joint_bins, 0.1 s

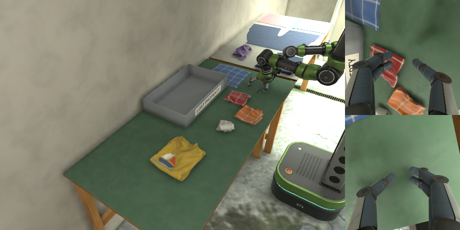R joints -28 -5 91 26 -48 114, 470 -4 35, 31 -6 -95, -23 -97 -1, 30, tips 0 -24 146, 12 23 147, -12 23 146. L joints -6 -1 94 11 -106 20, 489 163 59, 42 0 -91, -88 -24 -41, 42, tips 0 30 145, 12 -29 147, -12 -29 146. Torso joints 744. Base. Camera 31 1598 1004, 48 -61 -62, -80 -59 -4

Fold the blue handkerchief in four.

128 128 128 128 128 128 61 128 128 128 128 128 128 128 128 128 128 128 128 128 128 128 84 128 128 128 128 128 128 128 128 128 128 128 128 128
